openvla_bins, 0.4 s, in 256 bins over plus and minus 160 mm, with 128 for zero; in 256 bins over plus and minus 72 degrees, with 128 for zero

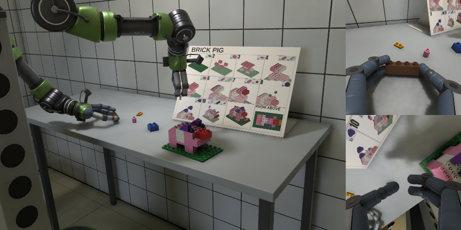R 20 -64 1051, 5 95 31, 19 30 -94, 14, tips 0 -16 129, 12 15 130, -12 15 130. L -235 -1 1245, 88 14 44, 38 32 -87, 55, tips 0 37 145, 12 -33 146, -12 -39 146. Base. Camera 1138, -6 -95 -31

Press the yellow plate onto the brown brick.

128 128 128 128 128 128 27 128 128 128 128 128 128 128 128 128 128 129 129 128 128 128 83 128 128 128 128 128 128 128 128 128 128 128 128
